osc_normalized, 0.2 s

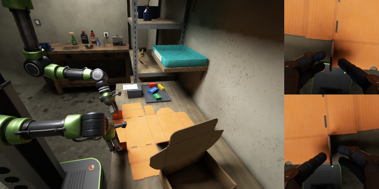R 433 -158 65, 28 1 -96, 4 -100 0, 20, tips 0 -18 146, 12 19 147, -12 19 147. L 424 78 65, 27 1 -96, 4 -100 0, 22, tips 0 20 145, 12 -19 147, -12 -19 147. Base. Camera 470 -558 599, 16 82 -55, 98 -18 1

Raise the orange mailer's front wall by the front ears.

[0.001, -0.002, -0.031, 0.000, 0.000, 0.000, 0.84, 0.000, 0.022, 0.000, 0.000, -0.017, 0.000, 0.000, -0.017, 0.000, 0.000, 0.001, -0.033, 0.000, 0.000, 0.000, 0.79, 0.000, -0.018, 0.000, 0.000, 0.017, 0.000, 0.000, 0.017, 0.000, 0.000, 0.000, 0.000]
